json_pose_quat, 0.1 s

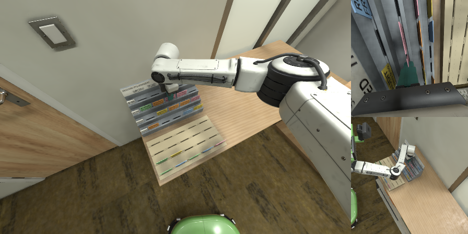R 886 189 105, 0 -1 -100, -93 -37 0, 1. Base. Head -4 62. Camera 506 190 595, 47 -4 -88, -8 -100 0
{"arm": {"position": [0.886, 0.189, 0.105], "rotation": [0.002, 0.827, -0.562, 0.002], "gripper": 0.001}, "base": [0.000, 0.000, 0.000], "head": [-0.076, 1.081]}

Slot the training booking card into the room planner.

{"arm": {"position": [0.886, 0.189, 0.103], "rotation": [0.001, 0.827, -0.562, 0.000], "gripper": 0.016}, "head": [-0.077, 1.081]}
